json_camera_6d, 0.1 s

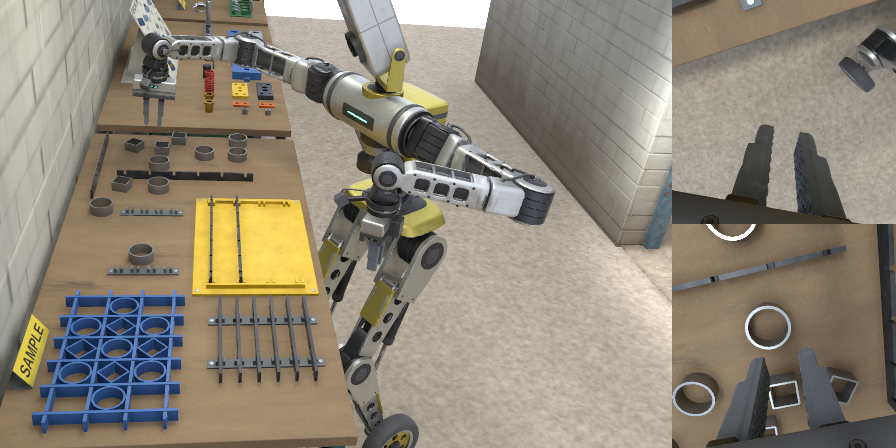R -506 -287 2022, -16 86 49, -97 -7 -21, 24. L 80 77 1512, -9 86 51, 37 -44 82, 18. Base. Camera 975, 10 -86 -51
{"right": {"position": [-0.506, -0.287, 2.022], "rotation": [0.151, 0.512, -0.845, -0.975, -0.065, -0.214], "gripper": 0.024}, "left": {"position": [0.080, 0.077, 1.512], "rotation": [-0.924, -0.266, 0.276, 0.371, -0.443, 0.816], "gripper": 0.018}, "base": [0.000, 0.000, 0.000]}

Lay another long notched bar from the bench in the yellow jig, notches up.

{"right": {"position": [-0.558, -0.271, 2.023], "rotation": [0.151, 0.516, -0.843, -0.962, -0.121, -0.246], "gripper": 0.019}, "left": {"position": [0.080, 0.077, 1.512], "rotation": [-0.924, -0.266, 0.276, 0.371, -0.443, 0.816], "gripper": 0.018}, "base": [0.000, 0.000, 0.000]}
